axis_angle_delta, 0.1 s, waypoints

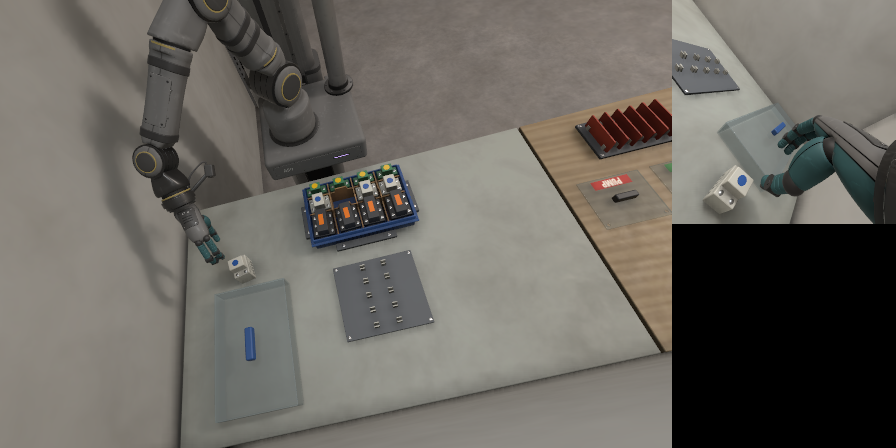R 427 -207 163, 14 3 -99, 97 18 14, 41, tips 13 12 104, 18 66 105, 3 66 105. Base. Camera 781 102 773, -48 -6 -87, 19 97 -17

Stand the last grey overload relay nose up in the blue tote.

position: 0.0 0.0 -5.5; rotation: 0.64 -0.25 -0.73 0.1; gripper: 4.1; thumb: -0.1 0.0 0.0; index: 0.0 0.0 0.0
base: 0.0 -0.1 0.0
